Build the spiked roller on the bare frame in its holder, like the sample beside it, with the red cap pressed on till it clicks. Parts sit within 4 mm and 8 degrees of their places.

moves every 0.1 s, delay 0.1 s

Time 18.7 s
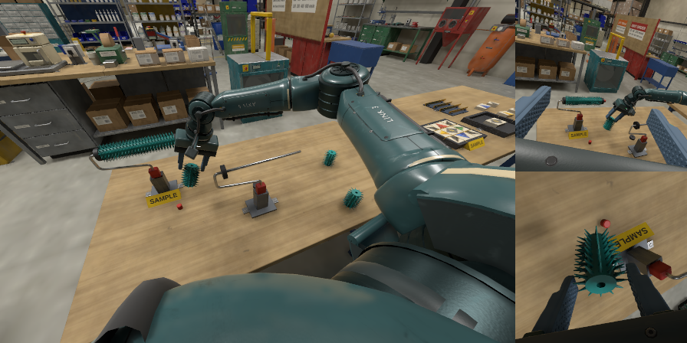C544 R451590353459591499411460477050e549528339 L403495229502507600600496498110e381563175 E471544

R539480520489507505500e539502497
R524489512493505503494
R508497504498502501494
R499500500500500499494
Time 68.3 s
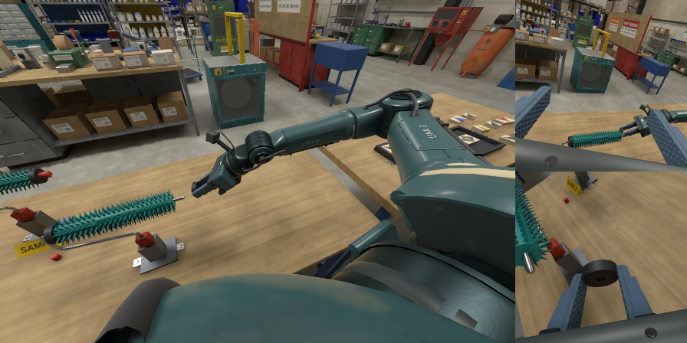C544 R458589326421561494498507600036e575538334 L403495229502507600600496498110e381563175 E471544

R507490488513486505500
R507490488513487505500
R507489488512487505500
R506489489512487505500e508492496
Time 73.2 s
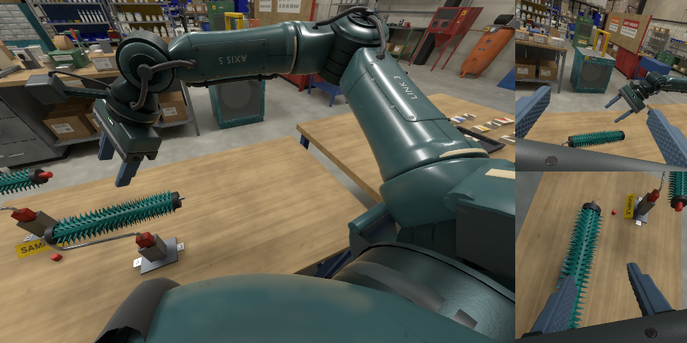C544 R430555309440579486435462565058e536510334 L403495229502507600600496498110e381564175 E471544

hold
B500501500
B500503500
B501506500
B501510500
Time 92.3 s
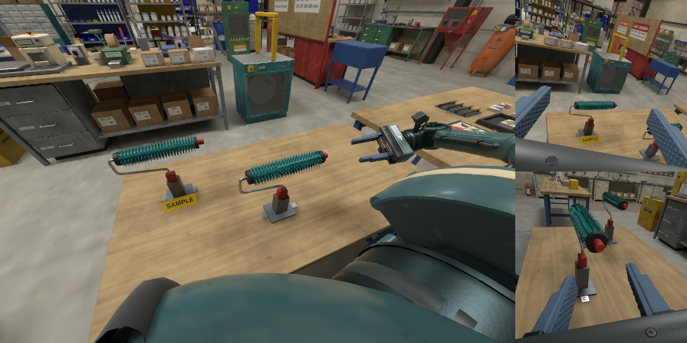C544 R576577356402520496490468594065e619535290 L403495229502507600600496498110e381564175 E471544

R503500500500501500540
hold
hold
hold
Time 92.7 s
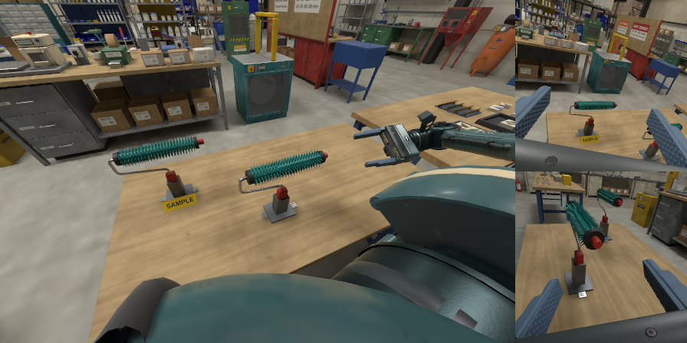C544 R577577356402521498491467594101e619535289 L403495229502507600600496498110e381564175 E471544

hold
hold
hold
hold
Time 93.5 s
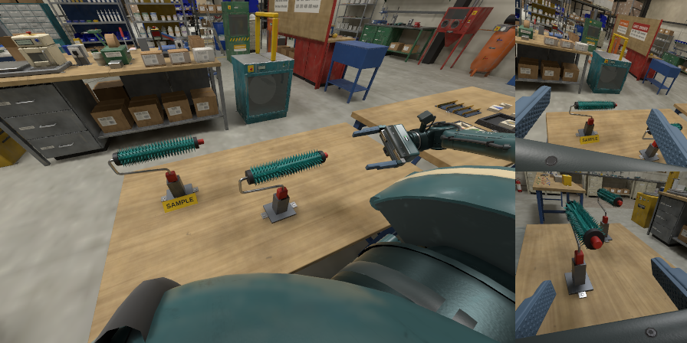C544 R577577356402521498491467594110e619535289 L403495229502507600600496498110e381564175 E471544

hold
hold
hold
hold
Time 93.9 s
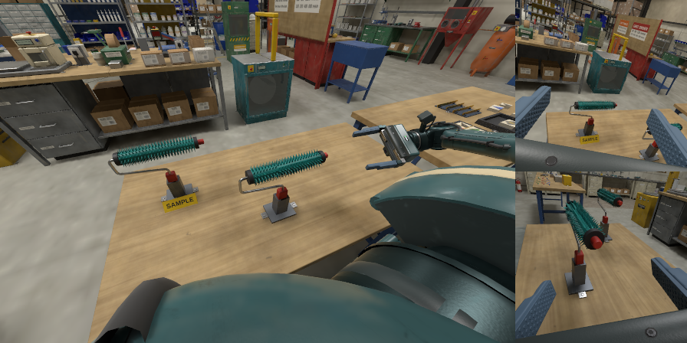C544 R577577356402521498491467594110e619535289 L403495229502507600600496498110e381564175 E471544

done
